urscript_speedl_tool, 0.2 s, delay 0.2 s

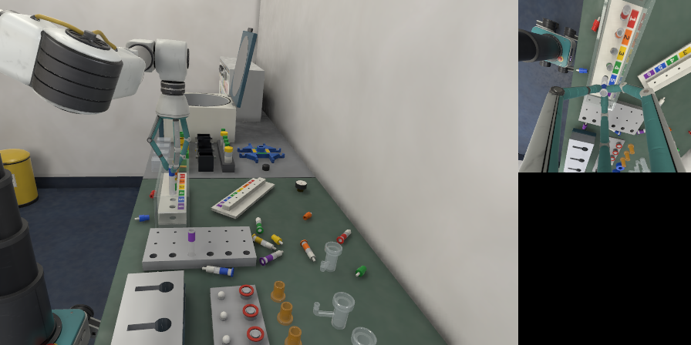R -210 380 853, -3 100 -3, 100 2 -7, 9, tips 0 -12 197, 8 5 197, -10 5 198. Base. Camera 541, 3 40 91, 100 -8 0

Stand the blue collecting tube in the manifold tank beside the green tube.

speedl(in_tool([-0.004, 0.006, 0.027, 0.00, 0.00, 0.00]), a=5)
rq_move(224)
set_thumb([0.000, 0.011, -0.004])
set_index([-0.017, -0.011, -0.006])
set_middle([0.019, -0.011, -0.010])
set_base([0.000, 0.000, 0.00])
